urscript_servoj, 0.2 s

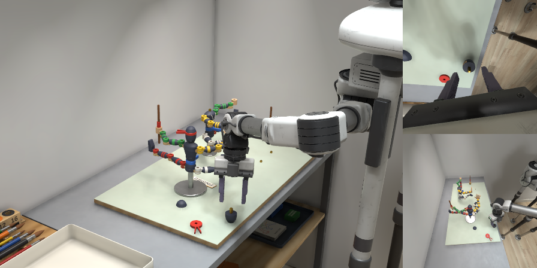R joints -105 101 102 134 97 84 31, 480 258 93, -11 17 -98, -87 -50 1, 53. Torso joints 673. Base. Camera -317 1373 866, 59 -71 -38, -77 -64 1
servoj([-1.8263, 1.7542, 1.7837, 2.3398, 1.6864, 1.4726, 0.5330])
rq_move(132)
set_torso([0.673])
set_base([0.000, 0.000, 0.0000])

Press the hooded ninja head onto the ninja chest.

servoj([-1.8196, 1.7501, 1.7821, 2.3227, 1.6675, 1.4840, 0.4508])
set_base([0.000, 0.000, 0.0001])
